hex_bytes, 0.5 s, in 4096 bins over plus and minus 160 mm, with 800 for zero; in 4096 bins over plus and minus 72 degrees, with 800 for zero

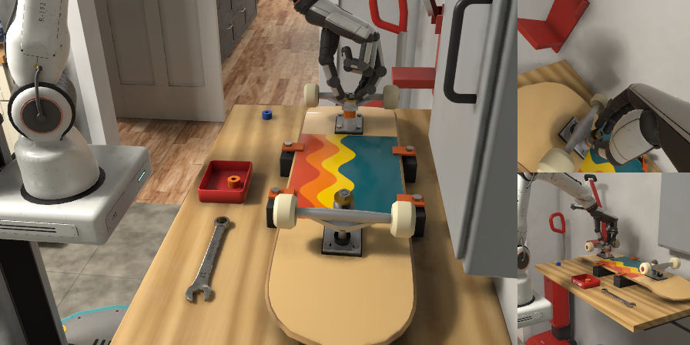R 172 431 1080, 1 98 -20, 100 -2 -3, 20, tips 21 46 177, 33 87 178, 9 87 178, -14 58 89, -30 55 80. Base. Camera 573, -2 50 87, 100 4 0

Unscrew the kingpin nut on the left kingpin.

8058057FC7FD7BCC2CDB3800800800800800800800800800802801815800808824800800800
